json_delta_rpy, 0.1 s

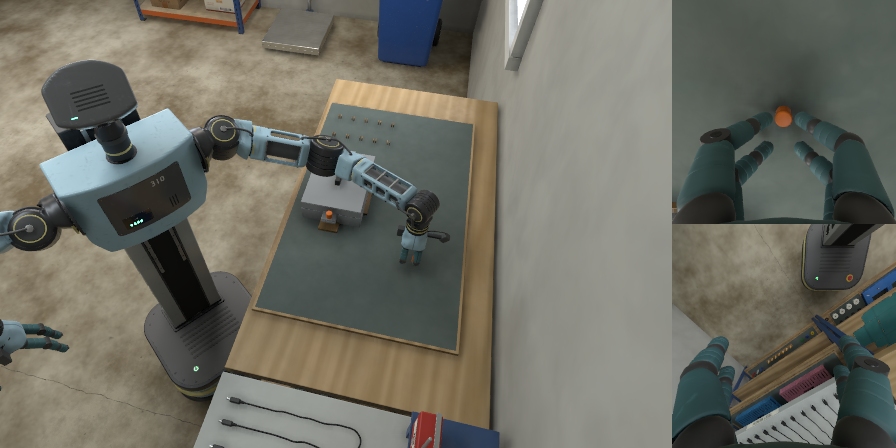R 297 -369 232, 0 0 -100, 0 100 0, 112, tips 19 -66 131, 19 66 131, -19 66 131, -19 -66 131. L 528 527 36, 0 -1 -100, 61 -79 0, 22, tips 19 19 131, 19 -20 131, -19 -20 131, -19 20 131. Base. Camera 949 -100 1135, -47 39 -80, 63 78 1

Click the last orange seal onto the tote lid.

{"left": {"grip": 0.13, "thumb": {"thumb_x": 0.0, "thumb_y": -3.4, "thumb_z": 0.0}, "index": {"index_x": 0.0, "index_y": 2.9, "index_z": 0.0}, "middle": {"middle_x": 0.0, "middle_y": 2.9, "middle_z": 0.0}, "ring": {"ring_x": 0.0, "ring_y": -2.9, "ring_z": 0.0}}}
